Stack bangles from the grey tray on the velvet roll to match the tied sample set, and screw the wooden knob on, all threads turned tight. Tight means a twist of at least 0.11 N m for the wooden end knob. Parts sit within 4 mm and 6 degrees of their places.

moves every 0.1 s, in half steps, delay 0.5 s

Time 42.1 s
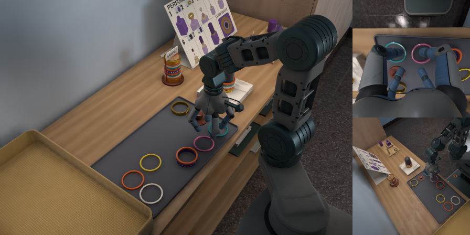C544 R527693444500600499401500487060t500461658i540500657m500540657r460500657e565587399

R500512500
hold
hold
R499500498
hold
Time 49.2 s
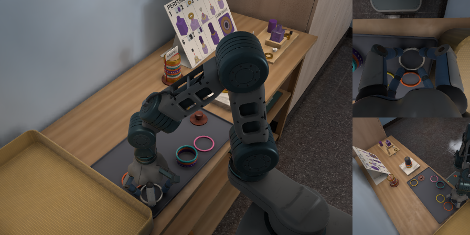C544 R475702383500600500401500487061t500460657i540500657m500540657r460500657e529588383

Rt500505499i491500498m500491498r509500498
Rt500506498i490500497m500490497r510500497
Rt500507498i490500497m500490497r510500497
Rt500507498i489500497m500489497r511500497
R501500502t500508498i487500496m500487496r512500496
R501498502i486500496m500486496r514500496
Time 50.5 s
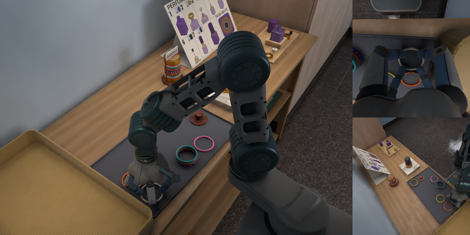C544 R475700383500600500401500487049t500466657i534500657m500534657r466500657e530588383

R563480578
R564488580
R563496578
R558502570
R548510557
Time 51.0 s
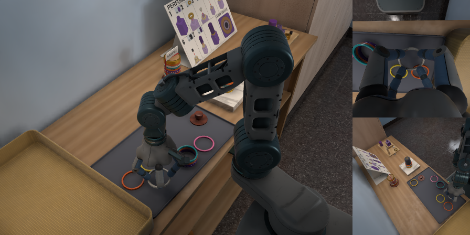C544 R484690395500600500401500487049t500466657i534500657m500534657r466500657e545586387

R534516543
R520520525
R509518511
R502514503
R500508500
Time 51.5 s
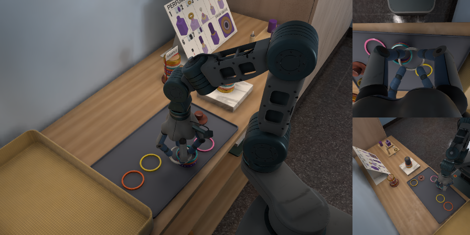C544 R500690414500600500401500487049t500466657i534500657m500534657r466500657e557586390

hold
hold
R500500500r518500493
Rt500507498i487500496m500487496r512500496
Rt500500499i498500499m500497499r502500499
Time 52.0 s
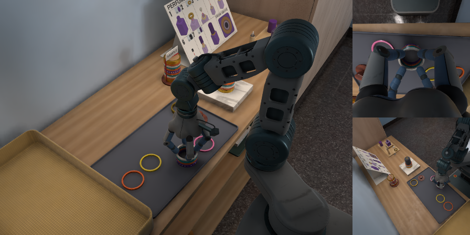C544 R503694417500600500401500487049t500466657i534500657m500534657r466500657e556586392

Rt500495500i505500500m500505500r495500500
Rt500494501i506500501m500506501r494500501
Rt500494501i506500501m500506501r493500501
Rt500498500r497500500
R500498500t500499500i501500500m500501500r499500500
R500494500
R497484499
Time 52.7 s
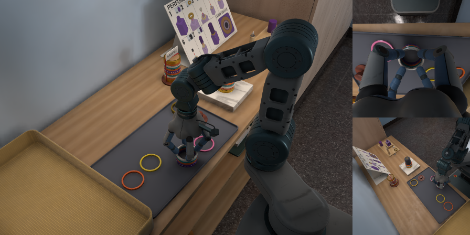C544 R503694417500600500401500487055t500463657i537500657m500537657r464500657e556586392

R492478495
R472480485e495500503
R449486475e473500505
R427494466
R411498456
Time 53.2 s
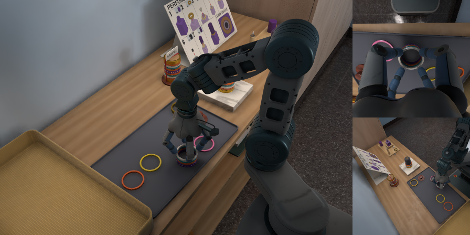C544 R503692417500600500401500487060t500460657i540500658m500540658r460500657e557586391

R404506452
R404512452
R404518452
R408524454
R425530462
